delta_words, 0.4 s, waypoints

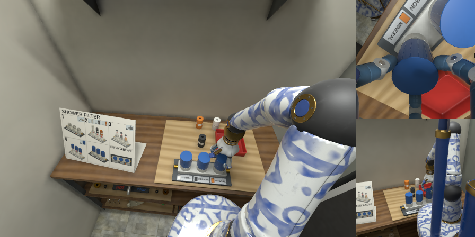R 207 657 358, 0 100 0, -7 0 100, 52, tips 0 -34 146, 29 17 146, -31 17 146. Base. Head 5 47. Camera 820, 0 73 68, 100 0 0

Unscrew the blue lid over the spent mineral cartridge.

R left 1 ccw 53 close 15t500511497i486491495m514493495 B500500500
